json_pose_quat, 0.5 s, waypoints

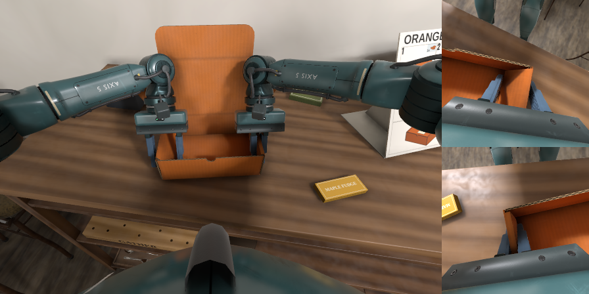R 452 -107 27, -46 -1 -89, -2 100 0, 10. L 444 116 36, -49 -2 -87, -3 100 0, 52. Base. Head -2 47. Camera 106 -3 442, 68 -2 -73, -3 -100 0
{"right": {"position": [0.452, -0.107, 0.027], "rotation": [0.239, 0.012, -0.971, 0.003], "gripper": 0.010}, "left": {"position": [0.444, 0.116, 0.036], "rotation": [0.253, 0.015, -0.967, 0.005], "gripper": 0.052}, "base": [0.000, 0.000, 0.000], "head": [-0.034, 0.821]}

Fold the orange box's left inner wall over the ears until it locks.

{"right": {"position": [0.450, -0.109, 0.013], "rotation": [0.274, 0.010, -0.962, 0.003], "gripper": 0.009}, "left": {"position": [0.445, 0.125, 0.034], "rotation": [0.258, 0.019, -0.966, 0.006], "gripper": 0.009}}
